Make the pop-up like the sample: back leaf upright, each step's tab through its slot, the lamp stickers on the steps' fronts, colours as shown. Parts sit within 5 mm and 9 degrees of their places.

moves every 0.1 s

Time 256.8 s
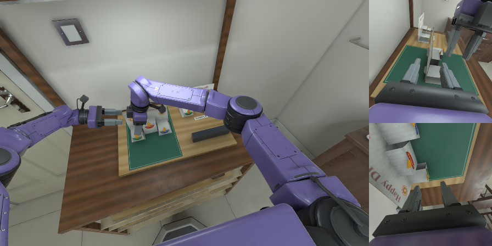C552 R447633349469595496528505404050e543580323 L423633364590534527529500404050e393575277 E485551

R561486489513499504500 L467476458e467462467
R564491490514499504500 L471473448
R565493490514499504500 L475473443
R565494490514500504500 L481477450500501500500
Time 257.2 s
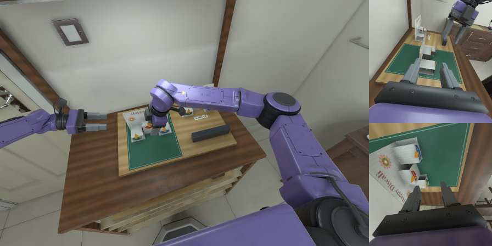C552 R466629346464593510528521406050e568578323 L413624350590534528530500404050e382562265 E485551

R565494490514500504500 L487483462
R563495491514500504500 L493490478
R560496492513500504500
R548497493510500503500
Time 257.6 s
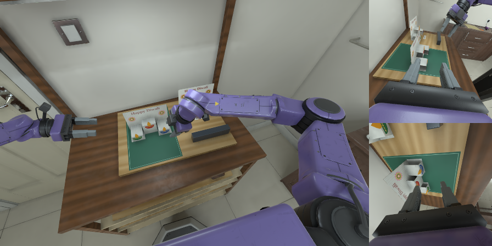C551 R486627343460588525527537411050e591578315 L409620340590534527529500404050e377557257 E485551

R534498495507500502500
R519499497
R509499499502500500500
hold
